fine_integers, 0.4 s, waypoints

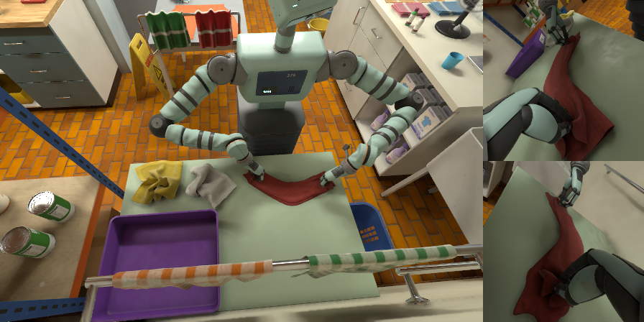R 374 -110 859, -1 0 -100, 62 79 -1, 0, tips 13 37 102, 14 48 105, 3 46 103. L 423 184 859, -1 0 -100, -34 94 0, 0, tips 10 -39 101, 18 -47 105, 2 -48 104. Base. Camera 790 -212 1716, -50 5 -86, 8 100 1
37423,-10979,85879,-10233,-29660,71,0,1252,3713,10208,1418,4813,10456,347,4617,10326,42257,18447,85888,5488,-30867,-54,0,1000,-3927,10128,1800,-4691,10487,247,-4810,10428,0,0,0

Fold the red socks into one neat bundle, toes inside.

36446,-11147,86031,-10233,-29660,70,0,1629,5659,9174,1623,3214,9710,361,4201,10107,41101,18769,86069,5485,-30868,-54,0,1601,-5765,9146,1648,-3001,9685,347,-4010,10128,7,10,3
